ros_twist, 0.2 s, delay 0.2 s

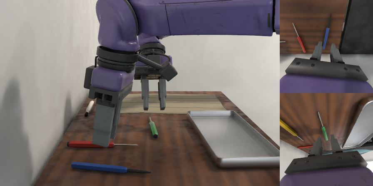R 493 208 59, -13 48 -87, -96 -27 0, 30. L 534 479 72, 17 0 -98, 0 100 0, 30. Base. Camera 352 1039 280, 20 -95 -22, -98 -21 0

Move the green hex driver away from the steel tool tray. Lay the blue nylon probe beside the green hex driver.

right_twist: {linear: {x: 0.000, y: 0.000, z: 0.000}, angular: {x: 0.00, y: 0.00, z: 0.00}}
right_gripper: {position: 0.030}
left_twist: {linear: {x: 0.000, y: 0.000, z: 0.000}, angular: {x: 0.00, y: 0.00, z: 0.00}}
left_gripper: {position: 0.030}
cmd_vel: {linear: {x: 0.000, y: 0.000}, angular: {z: 0.00}}
